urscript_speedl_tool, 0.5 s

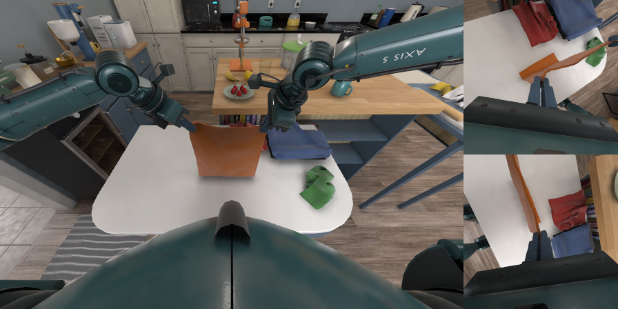R 97 296 368, -23 92 32, 8 -32 95, 3. L -124 294 365, 41 85 33, 76 -12 -63, 5. Base. Head 0 49. Camera 1400, 0 75 66, 100 0 0

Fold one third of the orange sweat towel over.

speedl(in_tool([-0.019, -0.113, 0.039, 0.11, 0.00, -0.01]), a=5) # right
rq_move(241) # right
speedl(in_tool([-0.105, 0.052, 0.034, -0.08, -0.08, 0.01]), a=5) # left
rq_move(239) # left
set_base([0.000, 0.000, 0.000])
set_head([0.00, 0.00])
